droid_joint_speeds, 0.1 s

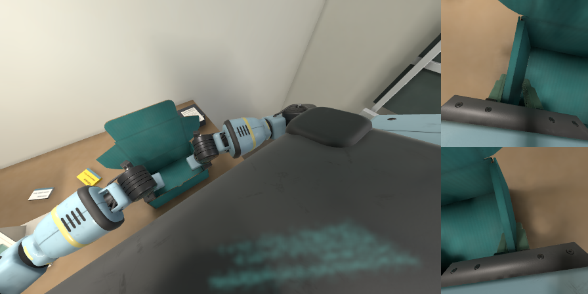R joints 71 41 -84 115 38 -80 78, 445 -166 23, 36 -1 -93, -3 -100 0, 9. L joints 75 20 -86 104 36 -92 79, 451 56 35, 37 8 -92, -4 -99 -11, 35. Torso joints 474. Base. Camera 127 -44 585, 48 -35 -80, -59 -81 0

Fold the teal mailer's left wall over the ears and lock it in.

[-0.01, 0.00, 0.00, -0.01, 0.00, 0.02, -0.01, 0.96, 0.11, 0.01, -0.13, -0.02, 0.08, -0.08, 0.03, 1.00, 0.002, 0.000, 0.000, 0.00]
